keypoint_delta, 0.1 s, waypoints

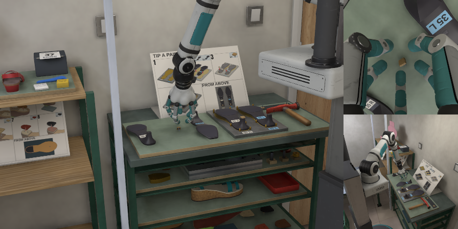R 20 597 1650, -5 94 33, 15 34 -93, 46, tips 0 -31 146, 29 -10 147, 18 25 146, -18 25 147, -29 -10 147. Base. Camera 665, -1 34 94, 100 3 0

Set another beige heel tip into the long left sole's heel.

R500500509502509483502499489t500500500i500500500m500500500r500500500l500500500 B501500500
